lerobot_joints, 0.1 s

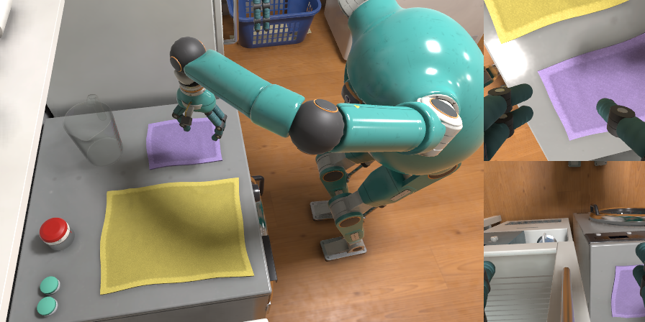R joints 155 81 -86 111 129 -104 -24, 391 -200 1101, 0 0 -100, 0 100 0, 126, tips 0 -75 146, 12 74 147, -12 74 147. L joints 141 48 -98 74 -62 88 28, 576 83 971, -2 0 -100, 92 -40 -2, 59, tips 0 39 146, 12 -37 147, -12 -37 147. Torso joints 363. Camera 561 699 1725, -8 -56 -83, -99 15 -1
{"right_j1.pos": 154.9, "right_j2.pos": 81.3, "right_j3.pos": -85.8, "right_j4.pos": 111.2, "right_j5.pos": 128.8, "right_j6.pos": -104.1, "right_j7.pos": -23.5, "right_grip.pos": 100, "right_thumb_x.pos": 0.0, "right_thumb_y.pos": -74.9, "right_thumb_z.pos": 145.6, "right_index_x.pos": 11.5, "right_index_y.pos": 73.6, "right_index_z.pos": 146.7, "right_middle_x.pos": -11.5, "right_middle_y.pos": 73.6, "right_middle_z.pos": 146.7, "left_j1.pos": 140.6, "left_j2.pos": 48.0, "left_j3.pos": -98.3, "left_j4.pos": 74.2, "left_j5.pos": -61.5, "left_j6.pos": 88.0, "left_j7.pos": 28.3, "left_grip.pos": 47, "left_thumb_x.pos": 0.0, "left_thumb_y.pos": 39.1, "left_thumb_z.pos": 145.8, "left_index_x.pos": 11.5, "left_index_y.pos": -37.4, "left_index_z.pos": 146.9, "left_middle_x.pos": -11.5, "left_middle_y.pos": -37.4, "left_middle_z.pos": 146.9, "t1.pos": 363.4}

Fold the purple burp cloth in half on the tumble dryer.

{"right_j1.pos": 154.9, "right_j2.pos": 81.4, "right_j3.pos": -85.8, "right_j4.pos": 111.2, "right_j5.pos": 128.8, "right_j6.pos": -104.1, "right_j7.pos": -23.5, "right_grip.pos": 100, "right_thumb_x.pos": 0.0, "right_thumb_y.pos": -74.9, "right_thumb_z.pos": 145.6, "right_index_x.pos": 11.5, "right_index_y.pos": 73.6, "right_index_z.pos": 146.8, "right_middle_x.pos": -11.5, "right_middle_y.pos": 73.6, "right_middle_z.pos": 146.8, "left_j1.pos": 138.8, "left_j2.pos": 42.2, "left_j3.pos": -99.4, "left_j4.pos": 66.9, "left_j5.pos": -61.3, "left_j6.pos": 86.8, "left_j7.pos": 35.7, "left_grip.pos": 48, "left_thumb_x.pos": 0.0, "left_thumb_y.pos": 39.4, "left_thumb_z.pos": 146.1, "left_index_x.pos": 11.5, "left_index_y.pos": -37.9, "left_index_z.pos": 146.9, "left_middle_x.pos": -11.5, "left_middle_y.pos": -37.9, "left_middle_z.pos": 146.9, "t1.pos": 363.4}
